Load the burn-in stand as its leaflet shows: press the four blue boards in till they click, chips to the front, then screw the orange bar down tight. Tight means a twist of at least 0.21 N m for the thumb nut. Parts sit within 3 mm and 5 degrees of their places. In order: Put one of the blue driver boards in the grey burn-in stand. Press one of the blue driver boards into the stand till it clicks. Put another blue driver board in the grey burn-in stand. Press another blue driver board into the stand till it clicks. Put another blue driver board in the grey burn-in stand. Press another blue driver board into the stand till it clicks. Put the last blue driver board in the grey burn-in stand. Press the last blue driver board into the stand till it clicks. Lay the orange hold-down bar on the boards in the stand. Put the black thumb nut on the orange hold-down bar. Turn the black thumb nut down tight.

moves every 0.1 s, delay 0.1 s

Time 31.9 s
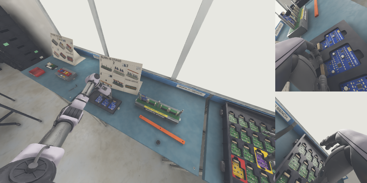C553 R653625267534593515540472587096t515488623i526605624m505606625r484606622l460602603e592634183 L431683368502600499405502530014t515475608i523435609m505456571r489460563l473462557e409624300

L501497499t502482494i498518491m500500497l500500498
L500494499t503483493i499517491m500500497r500500497l500500498
L499492500t503485494i499515492m500500497l500499498
L499494501t502487494i499513493m500500497r500499497l500499498
L500497503t502488495i499512494m500500497l500499498
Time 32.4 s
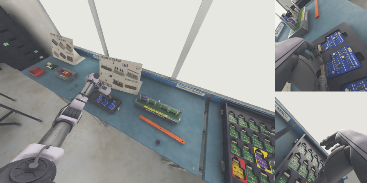C553 R653624267534593515540472587096t515488623i526605624m505606625r484606622l460602603e592634183 L431681368502600499405502530014t515475609i522435610m505456567r489460559l473462554e407623300

L501500506t501489496i499511495
L501502509t501490496i499510495m500499498r500499499l500499499
L501503508l500499499
L501503504t502491497i499509496r500499499
L501503501t502492497r500499499
